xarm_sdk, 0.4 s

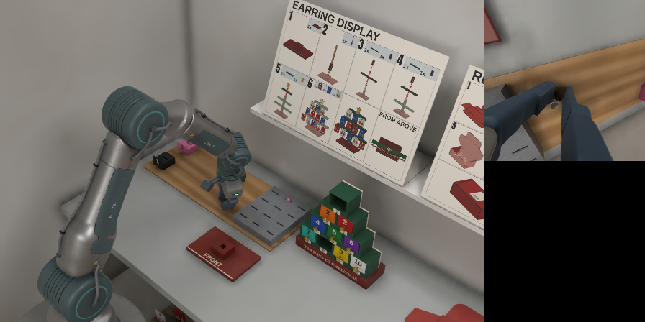R 573 77 23, 17 31 -93, 45 82 36, 18. Base. Camera -416 -935 1277, 57 54 -62, 69 -72 0
arm.set_servo_cartesian([573.0, 76.7, 22.6, 159.2, -0.2, 151.5])
arm.set_gripper_position(167)
base.move(0.0, 0.0, 0.0)

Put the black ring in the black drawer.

arm.set_servo_cartesian([573.5, 76.8, 18.5, 159.2, -0.2, 151.5])
arm.set_gripper_position(98)
base.move(0.0, -0.2, 0.0)
